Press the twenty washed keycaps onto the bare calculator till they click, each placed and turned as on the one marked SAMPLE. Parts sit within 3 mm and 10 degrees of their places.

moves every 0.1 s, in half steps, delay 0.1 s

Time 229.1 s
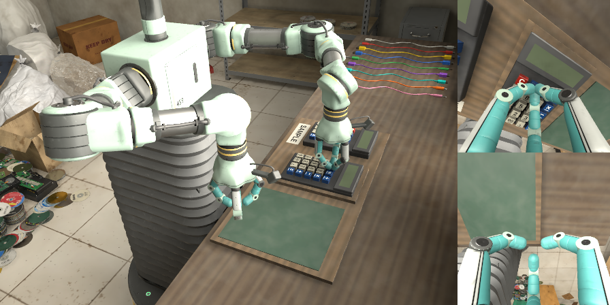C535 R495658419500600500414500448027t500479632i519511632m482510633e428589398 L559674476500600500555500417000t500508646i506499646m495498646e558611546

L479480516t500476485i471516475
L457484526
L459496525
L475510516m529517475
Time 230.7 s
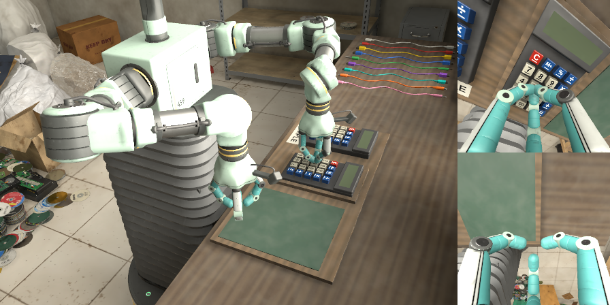C535 R495658419501600500414500448027t500479632i519511632m482510633e428589398 L548673482501600500555500417000t500507646i505498646m495498647e560611551

L499522503t500479487i473515478m527515477
L502496504t500477485i470516475m529517475
L501486502
L497482504m530516474
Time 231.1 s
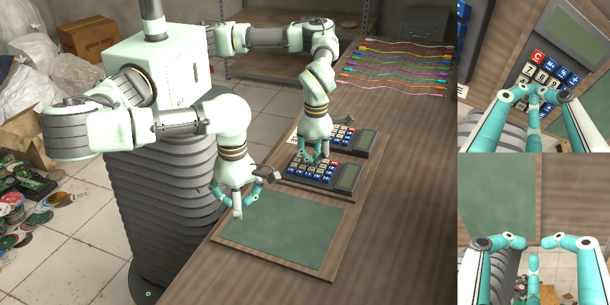C535 R495658419500600500414500448027t500479632i519511632m482510633e428589398 L548674482500600500555500417000t500507646i506498646m495498646e560611551

L478480514
L457486526m530517474
L459496525
L475510516
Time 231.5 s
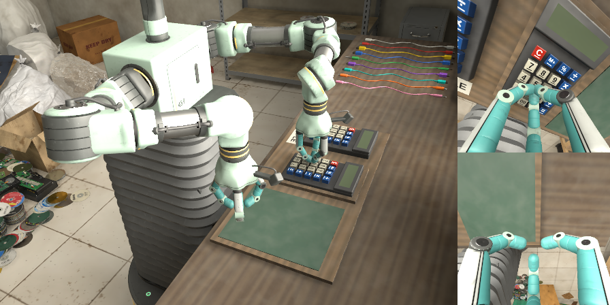C535 R495658419500600500414500448027t500479632i519511632m482510633e428589398 L543672484501600500555500417000t500507646i505498646m495498647e560610552

L492536507e503536501
L499550503
L499522503t500482489i476513482m524513481
L500496504t500477484i470516474m529517474
